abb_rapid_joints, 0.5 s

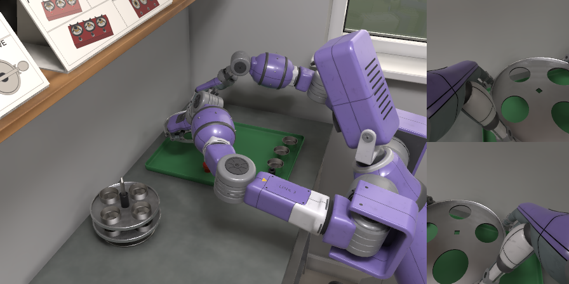R joints 130 44 -81 65 90 -62 29, 707 -232 125, 0 34 -94, 100 -1 -1, 74, tips 15 -13 123, 15 108 123, 7 43 74, -10 40 66. L joints 132 8 -86 64 66 -69 78, 693 -71 123, 6 -33 -94, -98 -20 1, 74, tips 14 13 122, 15 -108 123, 6 -44 74, -10 -40 66. Torso joints 306. Base. Camera 67 998 952, 36 -74 -57, -90 -44 0
T_ROB_R: MoveAbsJ [129.7,43.6,-81.3,65.0,89.9,-62.2,28.7], vmax, fine, tool0;
T_ROB_R: g_MoveTo 73.7;
T_ROB_R: Set_thumb [14.9,-13.2,122.7];
T_ROB_R: Set_index [15.1,107.6,122.9];
T_ROB_R: Set_middle [6.6,43.4,74.1];
T_ROB_R: Set_ring [-9.8,40.2,65.7];
T_ROB_L: MoveAbsJ [132.5,8.2,-85.9,64.2,66.2,-69.1,78.3], vmax, fine, tool0;
T_ROB_L: g_MoveTo 74.1;
T_ROB_L: Set_thumb [14.0,13.4,122.4];
T_ROB_L: Set_index [15.3,-107.8,122.9];
T_ROB_L: Set_middle [6.0,-43.6,74.2];
T_ROB_L: Set_ring [-10.1,-40.3,66.3];
Set_torso [306.1];
Set_base [0.0,0.0,0.0];

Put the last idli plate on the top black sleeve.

T_ROB_R: MoveAbsJ [138.3,32.4,-86.0,71.2,83.8,-66.0,52.2], vmax, fine, tool0;
T_ROB_R: g_MoveTo 58.2;
T_ROB_R: Set_thumb [19.6,-7.9,124.7];
T_ROB_R: Set_index [21.3,95.4,127.1];
T_ROB_R: Set_middle [5.8,44.1,73.4];
T_ROB_R: Set_ring [-9.8,40.2,65.2];
T_ROB_L: MoveAbsJ [136.2,24.6,-82.1,70.4,76.4,-69.6,61.0], vmax, fine, tool0;
T_ROB_L: g_MoveTo 58.4;
T_ROB_L: Set_thumb [22.1,1.2,126.6];
T_ROB_L: Set_index [20.4,-97.9,126.6];
T_ROB_L: Set_middle [6.0,-43.6,74.3];
T_ROB_L: Set_ring [-10.2,-40.2,66.4];
Set_torso [304.3];
Set_base [0.0,0.2,0.0];
